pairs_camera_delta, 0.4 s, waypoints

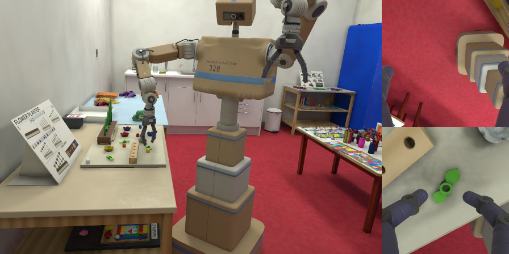R -226 78 1540, -5 96 27, 51 -20 83, 43, tips 0 -30 146, 0 30 147. L 339 -183 1039, -5 96 27, -85 -19 49, 126, tips 0 75 146, 0 -74 147. Base. Camera 562, 5 -96 -27

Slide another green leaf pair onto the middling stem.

R: position x=+0 y=+14 z=+5 rotation rx=+0.0 ry=+0.5 rz=+0.1 grip=-15 thumb thumb_x=+0 thumb_y=+9 thumb_z=+0 index index_x=+0 index_y=-8 index_z=+0 | base forward=+0 left=+0 turn_left=+0.0
